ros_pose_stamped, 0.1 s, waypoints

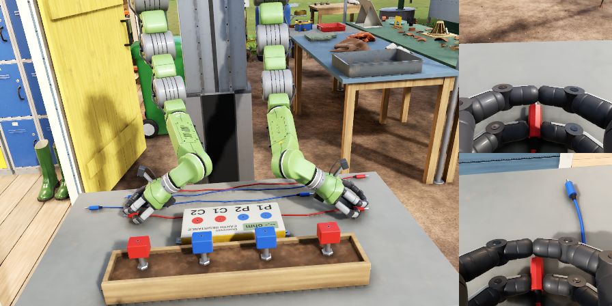R 494 -277 24, -6 -82 -57, -100 7 0, 0, tips 18 -8 131, 18 5 131, -18 14 130, -18 -12 131. L 544 390 24, 6 83 -56, 100 -7 0, 0, tips 18 8 130, 18 -5 130, -18 -13 131, -18 12 130. Base. Camera 1466 13 651, -90 1 -43, 4 100 -6
right_pose: {position: {x: 0.4945, y: -0.2770, z: 0.0240}, orientation: {x: 0.603, y: -0.648, z: 0.318, w: 0.339}}
right_gripper: {position: 0.0000}
right_thumb: {thumb_x: 0.0184, thumb_y: -0.0080, thumb_z: 0.1306}
right_index: {index_x: 0.0184, index_y: 0.0046, index_z: 0.1306}
right_middle: {middle_x: -0.0184, middle_y: 0.0137, middle_z: 0.1304}
right_ring: {ring_x: -0.0184, ring_y: -0.0115, ring_z: 0.1305}
left_pose: {position: {x: 0.5440, y: 0.3897, z: 0.0238}, orientation: {x: -0.647, y: -0.600, z: -0.345, w: 0.322}}
left_gripper: {position: 0.0000}
left_thumb: {thumb_x: 0.0184, thumb_y: 0.0080, thumb_z: 0.1303}
left_index: {index_x: 0.0184, index_y: -0.0046, index_z: 0.1303}
left_middle: {middle_x: -0.0184, middle_y: -0.0131, middle_z: 0.1306}
left_ring: {ring_x: -0.0184, ring_y: 0.0122, ring_z: 0.1304}
base: {forward: 0.0000, left: 0.0000, turn_left: 0.000}

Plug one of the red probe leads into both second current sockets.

right_pose: {position: {x: 0.4954, y: -0.2767, z: 0.0293}, orientation: {x: 0.603, y: -0.648, z: 0.318, w: 0.339}}
right_gripper: {position: 0.0010}
right_thumb: {thumb_x: 0.0184, thumb_y: -0.0070, thumb_z: 0.1296}
right_index: {index_x: 0.0184, index_y: 0.0010, index_z: 0.1288}
right_middle: {middle_x: -0.0184, middle_y: 0.0103, middle_z: 0.1291}
right_ring: {ring_x: -0.0184, ring_y: -0.0082, ring_z: 0.1292}
left_pose: {position: {x: 0.5443, y: 0.3892, z: 0.0298}, orientation: {x: -0.644, y: -0.603, z: -0.344, w: 0.322}}
left_gripper: {position: 0.0010}
left_thumb: {thumb_x: 0.0184, thumb_y: 0.0070, thumb_z: 0.1293}
left_index: {index_x: 0.0184, index_y: -0.0019, index_z: 0.1284}
left_middle: {middle_x: -0.0184, middle_y: -0.0099, middle_z: 0.1293}
left_ring: {ring_x: -0.0184, ring_y: 0.0092, ring_z: 0.1292}
base: {forward: -0.0004, left: 0.0002, turn_left: 0.000}
